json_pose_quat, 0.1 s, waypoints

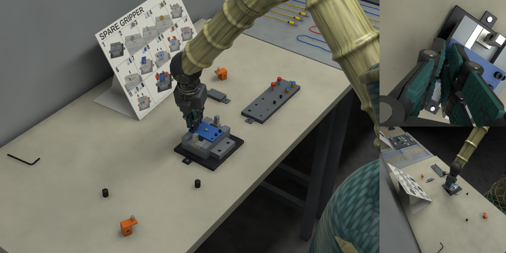R 776 -298 85, 9 -27 -96, -95 -33 0, 8. Base. Camera -110 747 1164, 51 -59 -63, -75 -66 0
{"arm": {"position": [0.776, -0.298, 0.085], "rotation": [0.084, 0.806, -0.575, 0.118], "gripper": 0.008}, "base": [0.000, 0.000, 0.000]}

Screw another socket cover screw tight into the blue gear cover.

{"arm": {"position": [0.769, -0.299, 0.083], "rotation": [0.113, 0.642, -0.752, 0.097], "gripper": 0.000}}
